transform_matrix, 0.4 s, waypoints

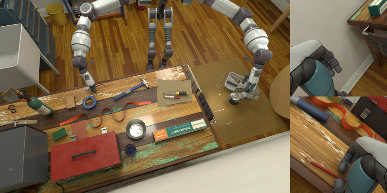R 736 -676 5, 0 0 -100, 94 34 0, 8, tips 24 38 134, 26 79 135, 8 54 93. L 868 552 121, 2 -1 -100, -98 21 -2, 50, tips 21 -23 153, 30 -93 154, 6 -93 155. Base. Camera 1440 -278 1192, -44 3 -90, 7 100 0
right matrix: -0.339 0.941 -0.001 0.736 0.941 0.339 -0.004 -0.676 -0.004 -0.002 -1.000 0.005; gripper: 0.008; thumb: 0.024 0.038 0.134; index: 0.026 0.079 0.135; middle: 0.008 0.054 0.093
left matrix: -0.205 -0.978 0.020 0.868 -0.979 0.205 -0.006 0.552 0.002 -0.020 -1.000 0.121; gripper: 0.050; thumb: 0.021 -0.023 0.153; index: 0.030 -0.093 0.154; middle: 0.006 -0.093 0.155
base: 0.000 0.000 0.000

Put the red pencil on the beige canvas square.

right matrix: -0.339 0.941 0.000 0.736 0.941 0.339 -0.005 -0.675 -0.004 -0.002 -1.000 0.001; gripper: 0.009; middle: 0.008 0.055 0.093
left thumb: 0.021 -0.022 0.153; index: 0.029 -0.093 0.154; middle: 0.006 -0.093 0.154
